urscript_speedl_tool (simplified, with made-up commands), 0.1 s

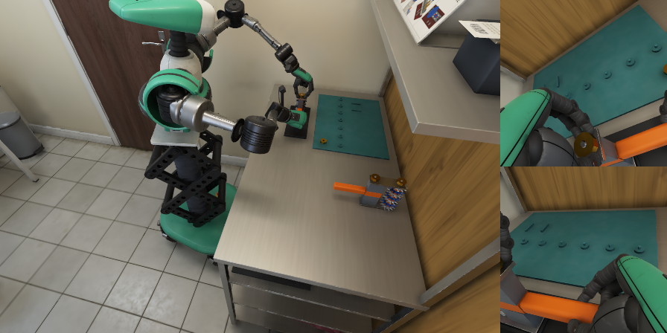R 225 726 1032, 15 69 71, 98 1 -22, 9, tips 15 30 124, 15 63 125, 7 45 63, -10 42 56, -22 42 51. L 244 654 1127, -1 100 0, -100 -1 5, 21, tips 17 -29 124, 23 -64 125, 7 -66 125, -10 -41 58, -21 -40 53. Base. Camera 815, -1 71 70, 100 1 0

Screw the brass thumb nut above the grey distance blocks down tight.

right: speedl(in_tool([0.000, 0.000, 0.000, 0.00, 0.00, 0.00]), a=5)
right: rq_move(255)
right: set_thumb([0.000, 0.000, 0.000])
right: set_index([0.000, 0.000, 0.000])
right: set_middle([0.000, 0.000, 0.000])
right: set_ring([0.000, 0.000, 0.000])
right: set_little([0.000, 0.000, 0.000])
left: speedl(in_tool([0.002, 0.007, -0.001, 0.00, -0.03, 1.54]), a=5)
left: rq_move(238)
left: set_thumb([0.000, 0.000, 0.000])
left: set_index([0.000, 0.000, 0.000])
left: set_middle([0.000, 0.000, 0.000])
left: set_ring([0.000, -0.007, -0.014])
left: set_little([0.000, 0.000, 0.000])
set_base([0.000, 0.000, 0.00])
